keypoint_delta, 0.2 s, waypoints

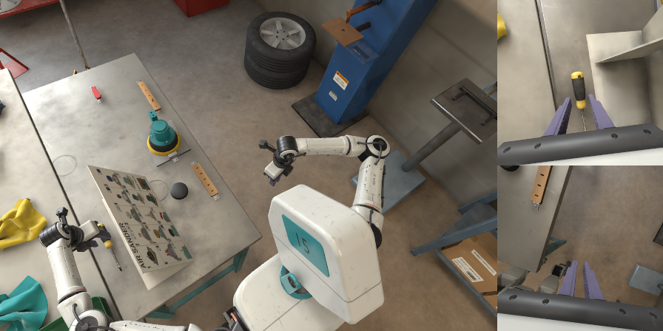R 194 1074 501, 0 100 0, 68 0 73, 16. L -451 1150 272, 12 97 19, 81 -20 54, 43. Base. Camera 1203, 7 88 46, 100 -8 0

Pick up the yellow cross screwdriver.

R500501501 L505523502497500506497500506 B500500500
